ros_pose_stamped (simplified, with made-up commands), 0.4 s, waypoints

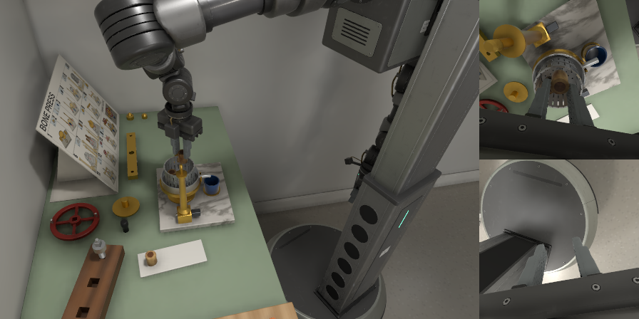R 83 -173 523, 3 24 -97, 47 -86 -19, 40. L 273 492 929, 0 0 -100, -90 -44 0, 25. Base. Camera -405 830 1572, 58 -47 -66, -59 -81 6
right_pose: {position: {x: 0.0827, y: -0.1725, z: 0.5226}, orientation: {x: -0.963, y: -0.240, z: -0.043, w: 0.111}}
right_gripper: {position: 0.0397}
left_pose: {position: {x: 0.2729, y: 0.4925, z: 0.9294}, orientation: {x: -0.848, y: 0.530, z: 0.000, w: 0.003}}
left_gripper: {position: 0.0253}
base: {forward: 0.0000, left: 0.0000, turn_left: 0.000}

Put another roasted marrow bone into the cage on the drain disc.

left_pose: {position: {x: 0.2727, y: 0.4931, z: 0.8920}, orientation: {x: -0.848, y: 0.530, z: 0.000, w: 0.003}}
left_gripper: {position: 0.0000}
